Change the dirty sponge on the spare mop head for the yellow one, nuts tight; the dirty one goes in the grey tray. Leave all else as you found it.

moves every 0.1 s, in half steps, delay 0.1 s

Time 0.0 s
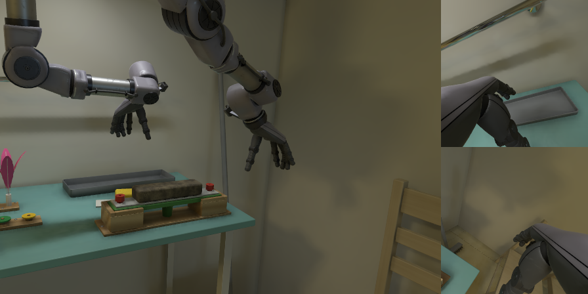C511 R535560503500600500585500553096t515488623i526605624m505606625r484606622l460602603e485470424 L433552548516598514576496436096t515512623i526395624m505394625r484394622l460398603e384501469

hold
L500498500500504500500
L500496498500512500500
L503492496500524502500
L505488495498534502500
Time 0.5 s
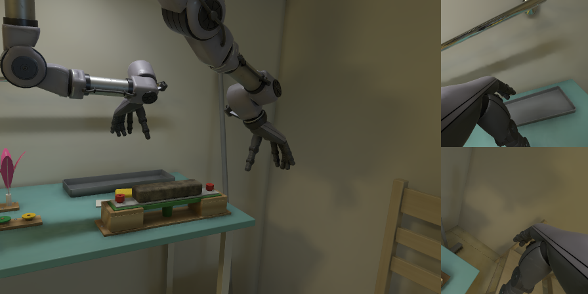C511 R535560503500600500585500553096t515488623i526605624m505606625r484606622l460602603e485470424 L433551547517598513572496431096t515512623i526395624m505394625r484394622l460398603e383501469

L506482491499548504500
L509476487501560504500
L510474481503568505500
L512470480505570505500
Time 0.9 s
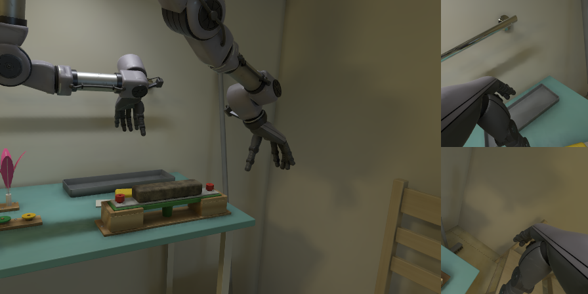C511 R535560503500600500585500553096t515488623i526605624m505606625r484606622l460602603e485470424 L435547545517598506541498409096t515512623i526395624m505394625r484394622l460398603e376501466

L514468478509572508500
L517468477511572508500
L515470474513570507500
L515468472513570507500
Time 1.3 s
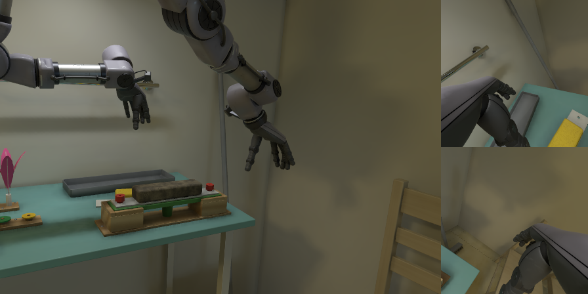C511 R535560503500600500585500553096t515488623i526605624m505606625r484606622l460602603e485470424 L438540540514599504489505401096t515512623i526395624m505394625r484394622l460398603e366499463

L515470472515570505500
L517472473520568504500
L516472468522566504500
L516472468522566502500
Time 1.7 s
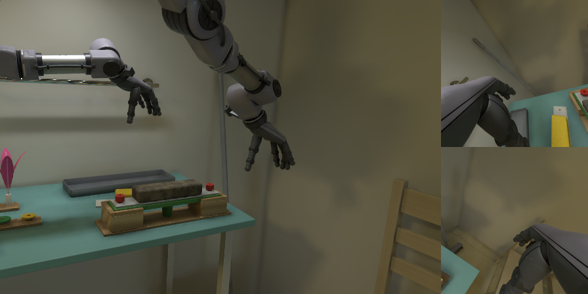C511 R535560503500600500585500553096t515488623i526605624m505606625r484606622l460602603e485470424 L442534534513599511441516421096t515512623i526395624m505394625r484394622l460398603e356495462

L516472468524564501500
L516474470526562501500
L517476467529560499500
L514476468529560497500
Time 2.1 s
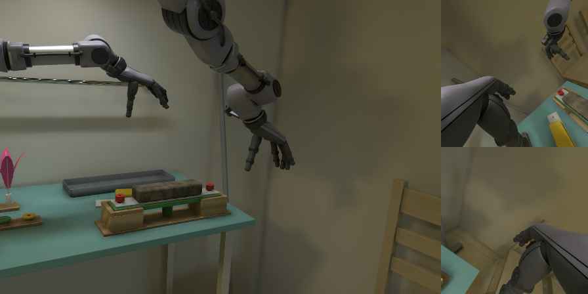C511 R535560503500600500585500553096t515488623i526605624m505606625r484606622l460602603e485470424 L445528528519596522412527461096t515512623i526395624m505394625r484394622l460398603e348492463

L510478467529558497500
L510480469529554495500
L510482469527548495500
L507486475523538496500
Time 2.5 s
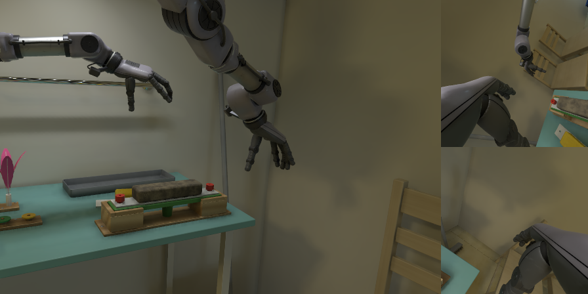C511 R535560503500600500585500553096t515488623i526605624m505606625r484606622l460602603e485470424 L449522521533588533406533507096t515512623i526395624m505394625r484394622l460398603e340487468

L503490482517528497500
L502492488511518496500
L501496492507510497500
hold
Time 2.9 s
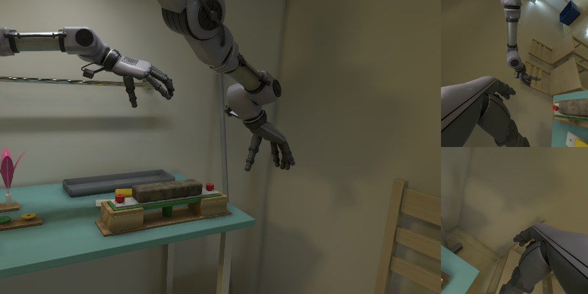C511 R535560503500600500585500553096t515488623i526605624m505606625r484606622l460602603e485470424 L450519518542583537410533528096t515512623i526395624m505394625r484394622l460398603e336484472

hold
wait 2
R505502497500500498500
R514504490503504494500
R528508479504506491500
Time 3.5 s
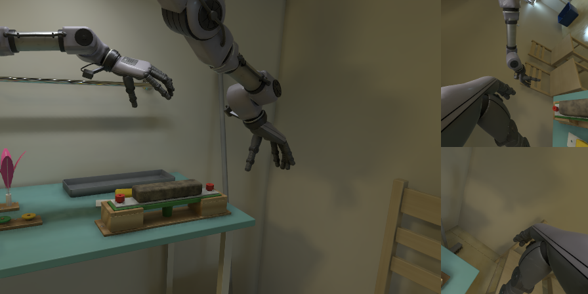C511 R535560503501600500585499553096t515488623i526605624m505606625r484606622l460602603e485470424 L450520518542583537410533529096t515512623i526395624m505394625r484394622l460398603e336483472

R543512465507508485500
R556514454508512479500
R564514441511512476500 L500500500
R570510430511512472500
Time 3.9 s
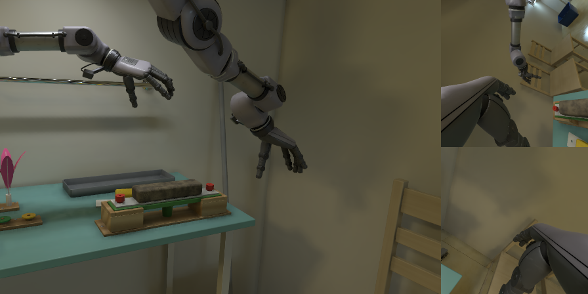C511 R545562496511599504587488547096t515488623i526605624m505606625r484606622l460602603e484476419 L450520518542583537410533529096t515512623i526395624m505394625r484394622l460398603e336483472

R571508416512510468500
R570502401513508464500
R561494392511504461500
R553484384510498459500
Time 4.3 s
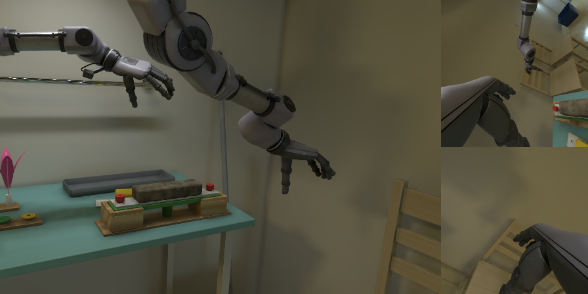C511 R561564479534593512585464539096t515488623i526605624m505606625r484606622l460602603e479486407 L450520518542583537410533529096t515512623i526395624m505394625r484394622l460398603e336483473

R539474381508492459500
R521464380506484460500
R502456382503478464500
R484452389497474471500
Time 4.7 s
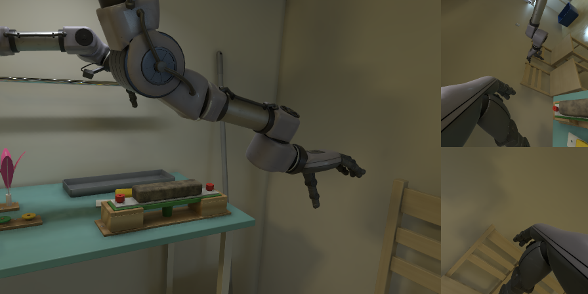C511 R570558454559578521568439541096t515488623i526605624m505606625r484606622l460602603e470497387 L450520518542583537410533529096t515512623i526395624m505394625r484394622l460398603e336483473

R466448398492470476500e439520395
R450446407488466479500e434508398
R436446417482464486500
R429448423479466492500
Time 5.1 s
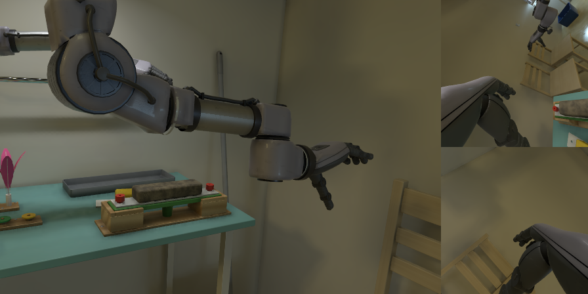C511 R564547432566568531545431557096t515488623i526605624m505606625r484606622l460602603e457501364 L450520518542583537410533529096t515512623i526395624m505394625r484394622l460398603e336483473

R423448432478468496500
R420450440476470499500
R421452444473474501500
R426456451475480503500
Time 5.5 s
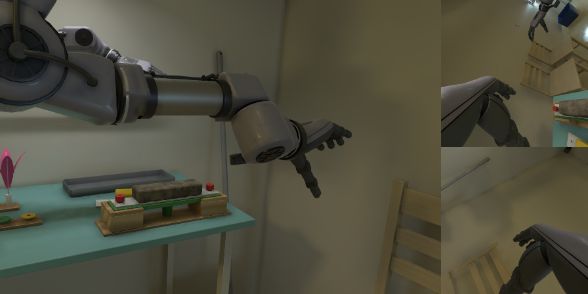C511 R548536417560572535526441576096t515488623i526605624m505606625r484606622l460602603e444497343 L450520518542583537410533529096t515512623i526395624m505394625r484394622l460398603e336483473

R433456457477484504500
R440458462479486504500
R447460468481490503500
R456466473485494503500
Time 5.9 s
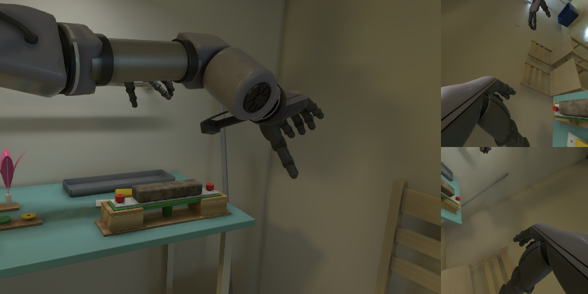C511 R532527407554579529516457589096t515488623i526605624m505606625r484606622l460602603e437490327 L450520518542583537410533529096t515512623i526395624m505394625r484394622l460398603e336483473

R463470479487494502500
R474476485491496502500
R483484491494498501500
R491492496
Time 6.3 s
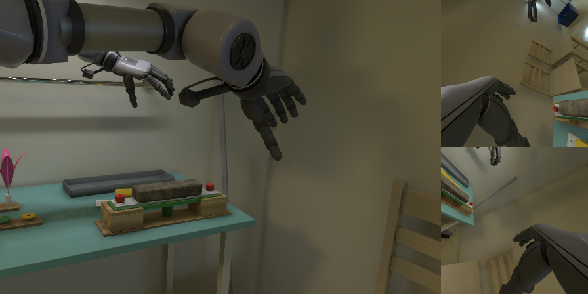C511 R524521402552582523513466593096t515488623i526605624m505606625r484606622l460602603e434484319 L450520518542583537410533529096t515512623i526395624m505394625r484394622l460398603e336483473

hold
hold
hold
B500499503
B501496508
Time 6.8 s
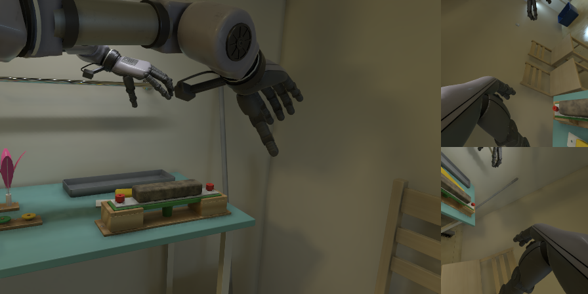C511 R523520401552583522513467594096t515488623i526605624m505606625r484606622l460602603e433483318 L450520518542583537410533529096t515512623i526395624m505394625r484394622l460398603e336483473

B502492515
B503488522
B504484528
B506481535
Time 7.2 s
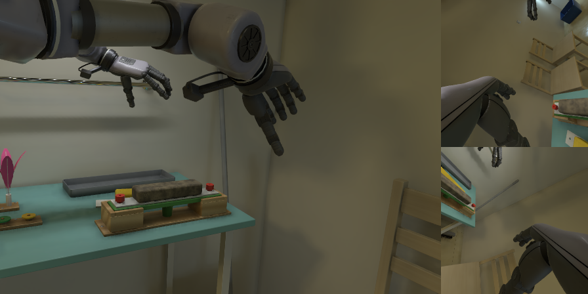C511 R525520404551583524509467594096t515488623i526605624m505606625r484606622l460602603e439483317 L448520517541583539409533525096t515512623i526395624m505394625r484394622l460398603e336483467

B507478542
B507475547
B508472553
B509469559
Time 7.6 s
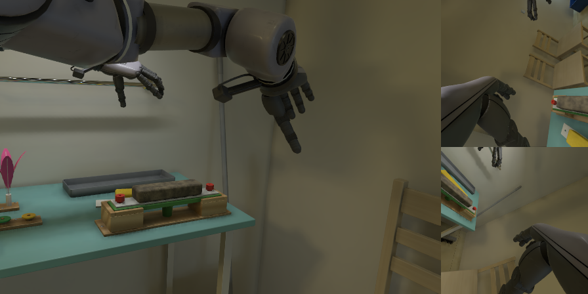C511 R533520412548583530498467594096t515488623i526605624m505606625r484606622l460602603e457483315 L442520515536583543407533514096t515512623i526395624m505394625r484394622l460398603e337483452

B511467564
B511465567
B512463571
B513460575
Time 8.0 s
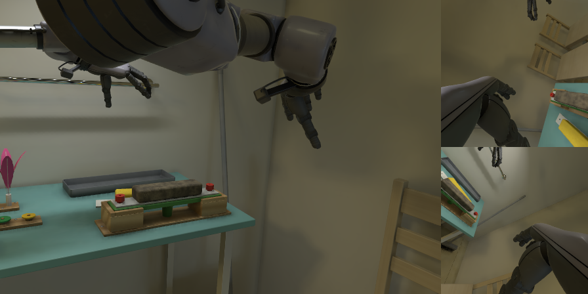C511 R542520426541583538480467592096t515488623i526605624m505606625r484606622l460602603e486483317 L433520510527583549406533496096t515512623i526395624m505394625r484394622l460398603e342483428

B514459578
B514458580
B514457583
B514457583
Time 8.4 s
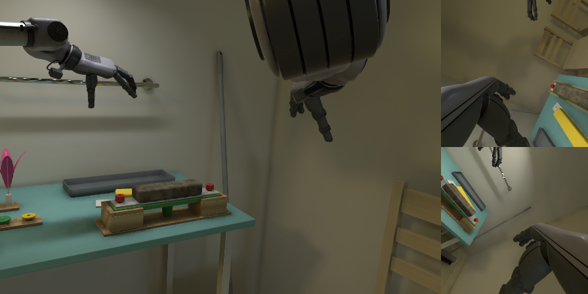C511 R550520445531583547459467585096t515488623i526605624m505606625r484606622l460602603e521483326 L425520501515583554409533474096t515512623i526395624m505394625r484394622l460398603e355483401

B515456586
B515456585
B515455585
B514456584
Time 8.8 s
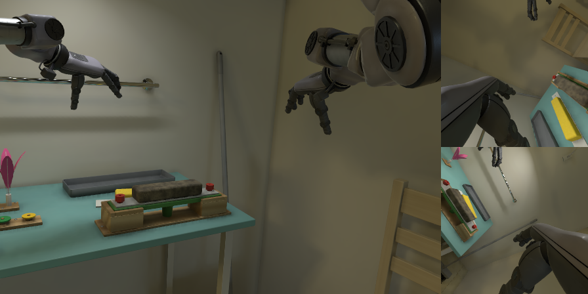C511 R553520467518583553439467572096t515488623i526605624m505606625r484606622l460602603e554483345 L417520490501583556419533452096t515512623i526395624m505394625r484394622l460398603e375483376

B514458581
B514458581
B514459579
B512461574
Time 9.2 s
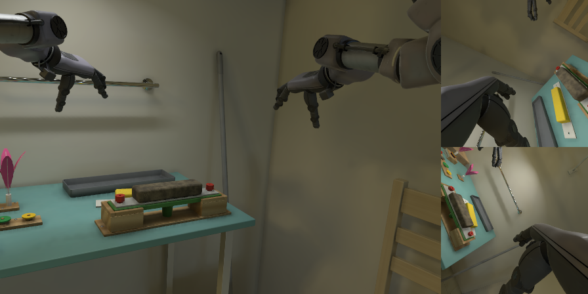C511 R550520490504583556423467554096t515488623i526605624m505606625r484606622l460602603e582484372 L413520478487583555433533433096t515512623i526395624m505394625r484394622l460398603e401483356

B512463572
B511465566
B510467562
B509469559
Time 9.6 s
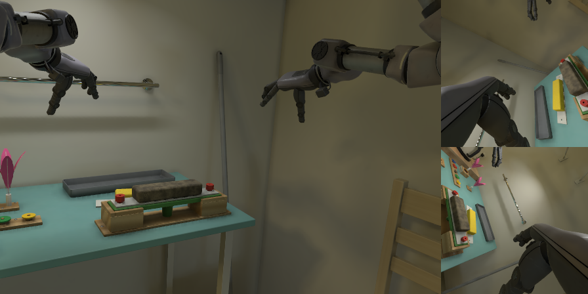C511 R543520508492583556413467536096t515488623i526605624m505606625r484606622l460602603e600483399 L412520467475583550449533421096t515512623i526395624m505394625r484394622l460398603e426483345

B508473552
B507476547
R500500500 B506479540
B506482534
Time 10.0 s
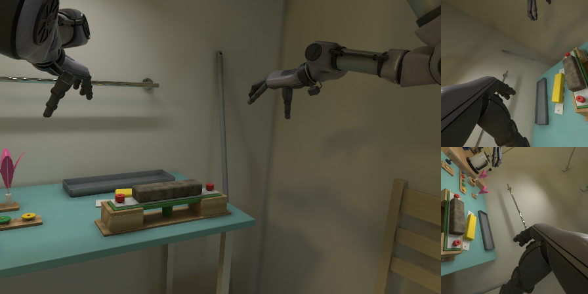C511 R536520520483583554408467522096t515488623i526605624m505606625r484606622l460602603e610483423 L413520458467583546463533413096t515512623i526395624m505394625r484394622l460398603e447483341

B505485528
B503488522
B502492516
B501496508
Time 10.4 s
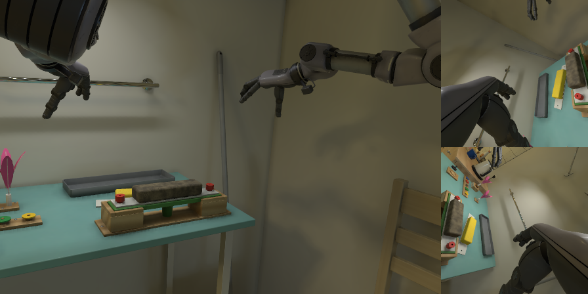C511 R531520527478583552406467513096t515488623i526605624m505606625r484606622l460602603e613483436 L414520454463583543471533410096t515512623i526395624m505394625r484394622l460398603e459483340

hold
hold
hold
hold
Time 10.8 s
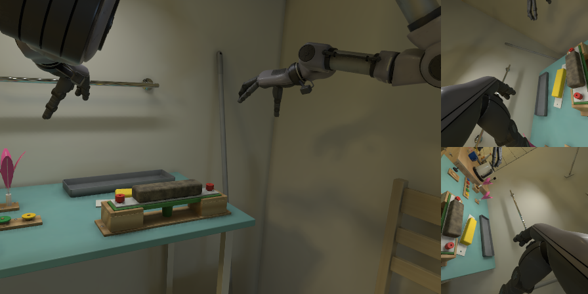C511 R530520527477583551406467512096t515488623i526605624m505606625r484606622l460602603e614483438 L414520453463583542472533410096t515512623i526395624m505394625r484394622l460398603e461483340

hold
B498499498
B496498495
hold
hold
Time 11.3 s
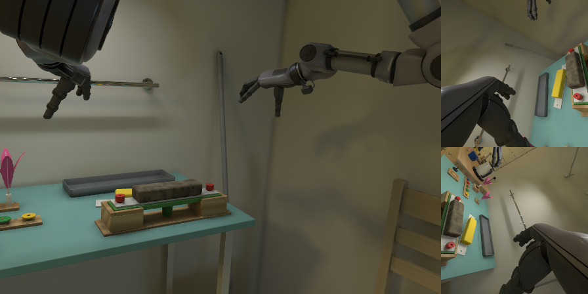C511 R531520527478583552406467512096t515488623i526605624m505606625r484606622l460602603e615483437 L415520453463583542471533410096t515512623i526395624m505394625r484394622l460398603e461483340

hold
hold
hold
R500502500 L500502500
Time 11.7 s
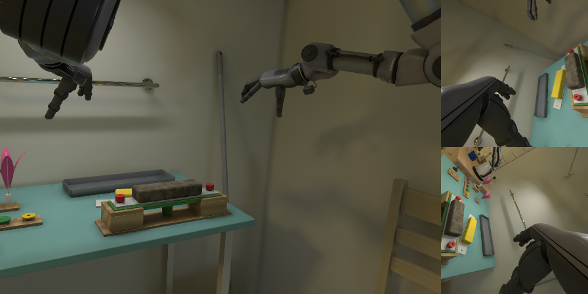C511 R532520527478583552406467513096t515488623i526605624m505606625r484606622l460602603e615483437 L416520454463583542471533410096t515512623i526395624m505394625r484394622l460398603e461483340

R500512500e500512500 L500512500e500512500
R500530500e500530500 L500530500e500530500
R500544500e498542500 L500544500e502542500
R500550500e496544497 L500550500e504544503
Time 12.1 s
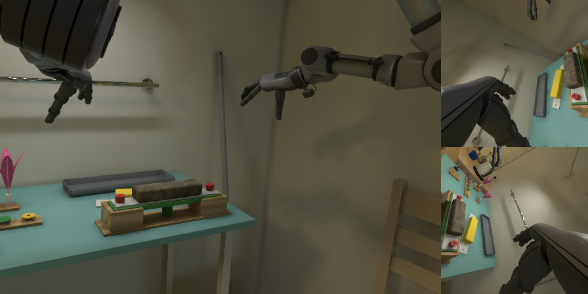C511 R532523527478583552406467513096t515488623i526605624m505606625r484606622l460602603e615486437 L416523453463583542471533410096t515512623i526395624m505394625r484394622l460398603e461486340

R500546500e496542497 L500546500e504542503
R500540500e500540500 L500542500e500540500
R500534500e504540503 L500534500e496540497
R500520500e506530503 L500520500e494530497
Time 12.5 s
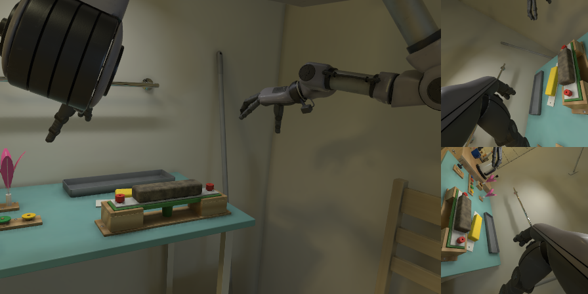C511 R532533527478583552406467513096t515488623i526605624m505606625r484606622l460602603e614496436 L416533453463583542471533410096t515512623i526395624m505394625r484394622l460398603e462496340

hold
hold
L500500500
hold
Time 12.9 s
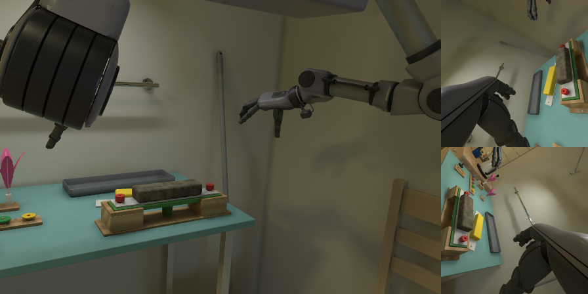C511 R532535527478583552406467513096t515488623i526605624m505606625r484606622l460602603e615499437 L416536454463583542471533410096t515512623i526395624m505394625r484394622l460398603e461499340

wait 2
Lr501511501l501502501
Lr504542494l505524507
Lr505563467l511553495
Lr503550447l512560467
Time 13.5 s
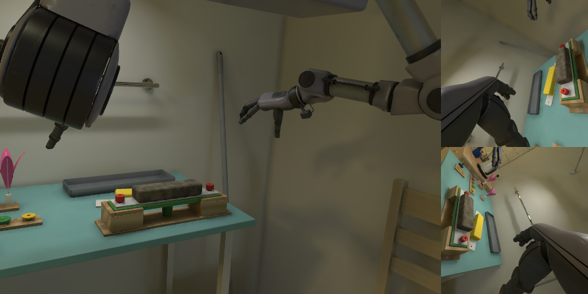C511 R532536527478583552406467513096t515488623i526605624m505606625r484606622l460602603e615499437 L416536454463583542471533410096t515512623i526395624m505394625r485411622l462405606e461499340

Lr501522458l507538454
Lr500504480l501510466
Lr500501493l499498485
Lr500500495l500499494
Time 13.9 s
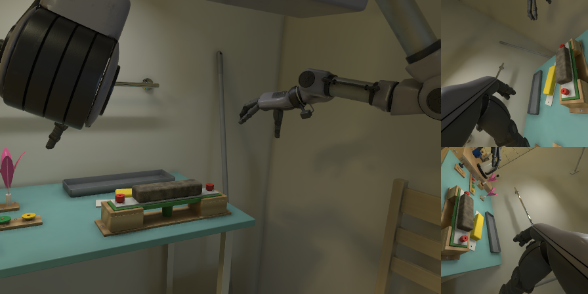C511 R532536527478583552406467513096t515488623i526605624m505606625r484606622l460602603e615499437 L416536454463583542471533410096t515512623i526395624m505394625r489460572l473464566e461499340

Lr500499496l500500496
Rr501490501l501498501
Rr504458494l505476507
Rr505437467l511447495
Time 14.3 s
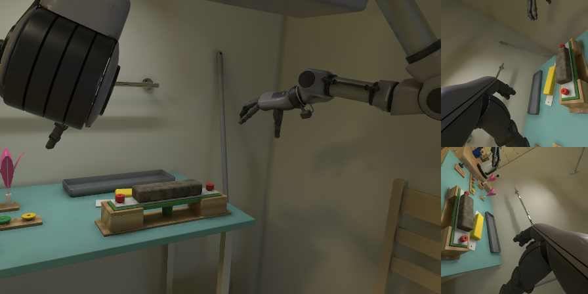C511 R532536527478583552406467513096t515488623i526605624m505606625r484604622l460601604e615499437 L416536454463583542471533410096t515512623i526395624m505394625r489460566l473462560e461499340

Rr503449447l512440467
Rr501478457l507462454
Rr500496479l501490466
Rr500499493l499502485
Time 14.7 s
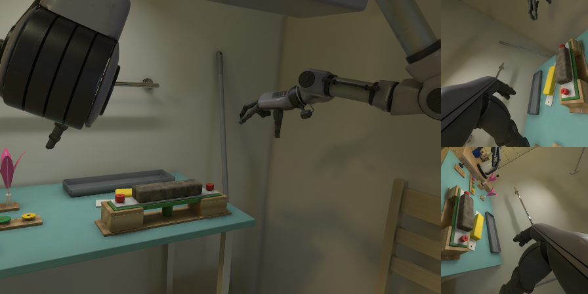C511 R532536527478583552406467513096t515488623i526605624m505606625r489539574l474536576e615499437 L416536454463583542471533410096t515512623i526395624m505394625r489460566l473462559e461499340

Rr500500495l500501494
R496502499t500504501i500497501m500496500r500501497l500500496 L505506505498506500500t500497501i500503501m500504500
R490508498498500500500t500507501i499493501m500493500 L512516514494514499500t500493501i499507501m500507500
R482514497494500499500t500509501i499490501m500490500 L516522525490522498500t500490501i499510501m500510500
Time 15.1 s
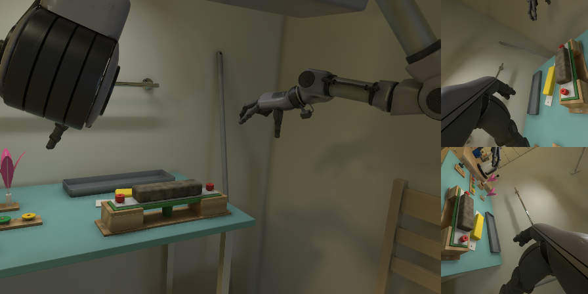C511 R532536527478583552406467513096t515489623i526605625m505605625r489539566l473538560e614500437 L416536454464583542470532410096t515512623i526395625m505395625r489460566l473462559e461500340

R476516497493500497500t500510500i499490500m500489500 L521526530488528500500t500489500i499510500m500511500
R470522496493498497500t500510500i499490500m500489500 L522530533488530500500t500490500i499510500m500511500
R465528493491498496500t500511500i499490500m500489500 L524532533486532497500t500490500i499510500m500511500
R461530493489498496500t500511500i499490500m500489500 L524530533486532497500t500489500i499510500m500511500
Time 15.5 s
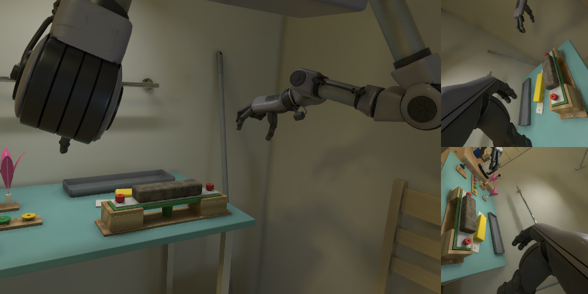C511 R527540526479585548406470514076t515501624i525591626m505592625r489540566l473538559e604506434 L421542460472586541453525415075t515499624i525409626m505408625r489460566l473462559e459506350

R457530492489498496500t500511500i499490500m500489500 L522528533488530498500t500489500i499510500m500511500
R455534491487498495500t500511500i499490500m500489500 L524530533486530497500t500488500i499510500m500511500
R455534491487500495500t500511500i499489500m500489500 L524532533486532497500t500490500i499511500m500511500
R457532492489500496500t500509500i499495500m500495500 L524530533486532497500t500491500i499505500m500505500
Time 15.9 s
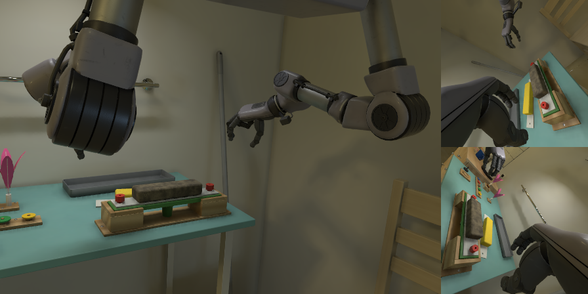C511 R518547523482590540405474515049t515514624i523579626m505578625r489540566l473538559e586512431 L426549467482591538435518426049t515485624i523421626m505422625r489460566l473462559e460513365

R459532490489498496500t500502500i500495500m500496500 L522530533486530497500t500498500i500505500m500504500
R459532492487498495500t500502500m500498500 L522530533486530497500t500497500m500502500
R458534494487498495500t500503499i500496499m500497499r500500499 L522530533488530500500t500497499i500505499m500503499
R459534492487498495500t501514497i499492498m500493498r500500497l500500498 L519532528488530500500t501486497i499508498m500507498r500500497l500500498
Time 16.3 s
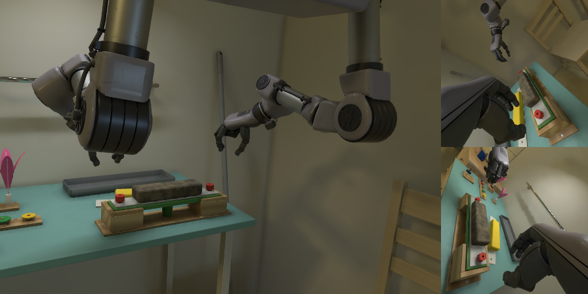C511 R509554521485594531404479516035t515521624i523571626m505571625r489540566l473538559e570515431 L432556474492594532419513442035t515479624i523429626m505429625r489460566l473462559e462517383

R463534491487498493500t500501500i500500499m500499500r500501500l500500501 L518532524486530497500t500501500i500500499m500501500r500500499l500500501
R469536494487498493500t500504500i500498500m500498500r500501500l500500499 L514530521486532499500t500503501i500497501m500498501r500500501l500500501
R472538497487498495500t499494501i500504501m500503501r500500502l500500501 L511530518486530499500l500500501
R480538498487500495500 L509532516486530497500r500500501
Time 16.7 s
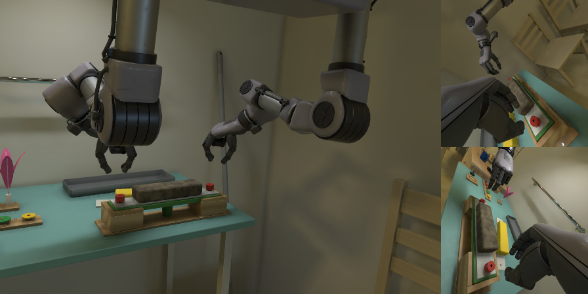C511 R501562519488597522403484517025t515527624i522568625m505568625r489541565l473538559e559515433 L436563479499597524408509461028t515475624i522432625m505432625r489460565l473462560e463517399

R486538499487500495500t500496501 L506530511486530499500
R492536500489498496500 L502528509488530500500
R498532502489498496500 L503530507488530500500
R498526500491498496500 L500528502488528500500
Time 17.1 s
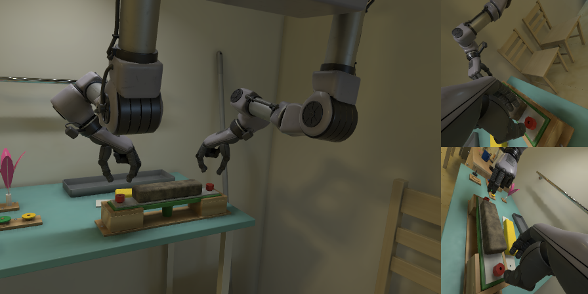C511 R497570519492599512402490517031t515524624i523570625m505570625r489540566l473538559e556516438 L438570481504599514402507483032t515477624i523430626m505430625r489460566l473462560e461514413

R498520502493500497500 L500522502490524498500
R500512500 L500514500492514499500
R502504500498500500500 L500506500496506501500
hold
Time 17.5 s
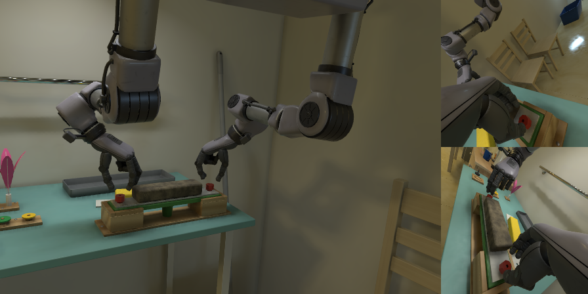C511 R497575519494600507402493517031t515524625i523570625m505570625r489540566l473538559e555516441 L438575482507600506400507499032t515477624i523430626m505430625r489460566l473462560e458511422

R500500500
hold
hold
R498504502500502500500 L498506502500516500500
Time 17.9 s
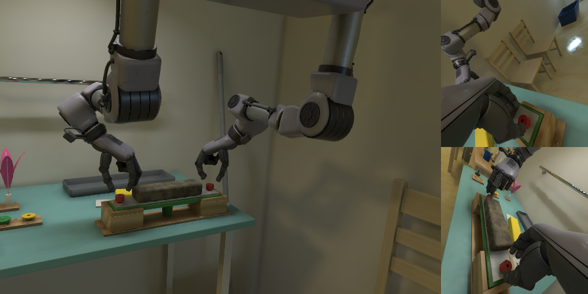C511 R497575519494600506402493517031t515524625i523570625m505570625r489540566l473538559e556516442 L438575482507600505400507500032t515477624i523430626m505430625r489460566l473462560e458511423

R497510506500506500500 L497512506500536500500
R497512506500512500500 L497512507500562500500
R500514502500514500500 L499514504500582500500
R500516498500516500500 L500514502500592500500
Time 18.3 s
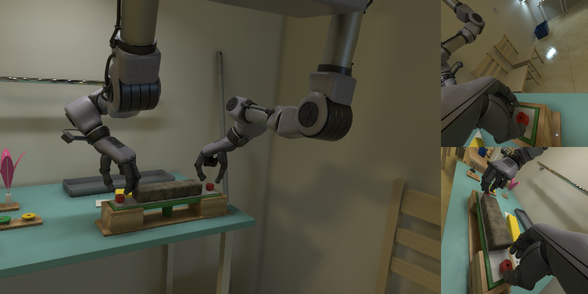C511 R497577520494600506403493523031t515524625i523570625m505570625r489540566l473538559e555516441 L437577482508600503406507534032t515477624i523430626m505430625r489460566l473462560e457507431

R500514498502516500500 L502512502500590500500
R500514500502512500500 L501512504500574502500
R500514500500508500500 L502512502500552502500
R500510500 L500510500500526502500
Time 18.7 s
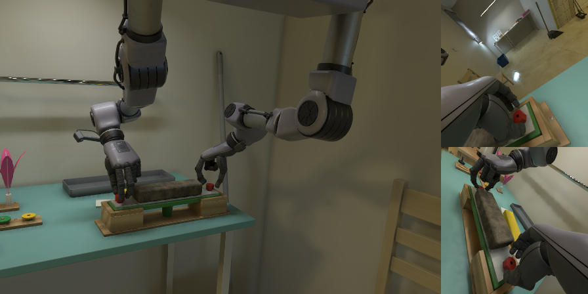C511 R497580519495600508406493533031t515524625i523570625m505570625r489540566l473538559e554516439 L437580482509600498441507581032t515477624i523430626m505430625r489460566l473462560e458497447

R500508498 L498508500
hold
hold
hold
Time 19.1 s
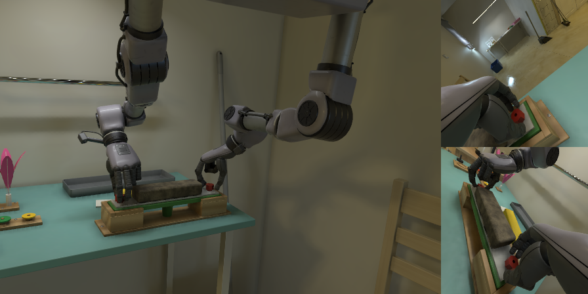C511 R497582519495600507406493534031t515524625i523570625m505570625r489540566l473538559e554516439 L437582482508600497447507585032t515477624i523430626m505430625r489460566l473462560e458494450

hold
Rt500505500i500497500m500497500 Lt500496500i500505500m500504500
Rt500506500i499493500m500493500 L500500500500498500500t500493500i499507500m500507500
Rt500506500i500495500m500495500 Lt500495500i499507500m500505500
R500500500500498500500t500505500i500495500m500495500 Lt500496500i499506499m500505500
Rt500509498i500495499m500496499r500500499 Lt500499500i500503499m500501500
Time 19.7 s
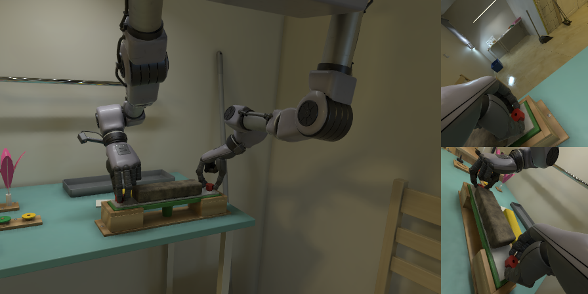C511 R497582519495600507406493534022t515528625i522565626m505565625r489540566l473538559e554516439 L437582482508600497446507584022t515472625i522435626m505435625r489460566l473462560e458494449

R500500500500492500500t503529488i499485495m500487494r500500497l500500498 L500502500500492500500t502479493i499512496m500509496r500500498l500500499
R500502500500456500500t506545475i498477490m500479488 L500502500500454500500t504461482i498521492m500518491r500500497l500500497
R500500502500416500500t507546473i498475489m500477487r500500497l500500497 L500500498500416500500t507451471i498527488m500523487r500500497
R499500504500396500500i498474488m500476487r500500497 L500500498500398498500t507454473r500500497l500500497
